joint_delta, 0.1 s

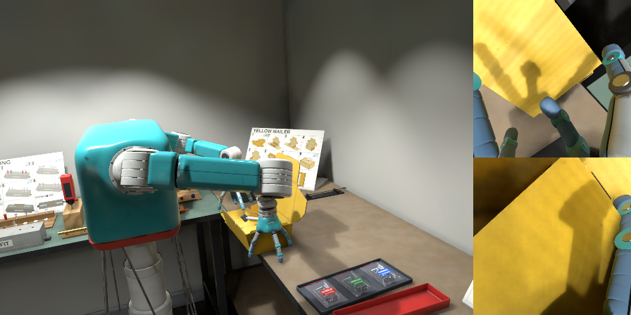R joints 78 33 -95 95 78 -65 78, 415 -98 834, 2 0 -100, 100 5 2, 126, tips 0 -73 123, 81 0 118, 0 73 123, -73 0 123. L joints 47 58 -59 109 69 -85 60, 406 277 862, 0 -1 -100, -100 -5 0, 126, tips 0 72 123, 100 0 105, 0 -72 123, 7 0 110. Torso joints 491. Base. Camera 27 -1158 1461, 26 93 -26, 95 -29 -8

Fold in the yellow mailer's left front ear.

R497476481467501477494500t500501500i451500511m500498501r500500500 L444563505591484520527500t500500500i501500499m500500500r500500500 B500500500
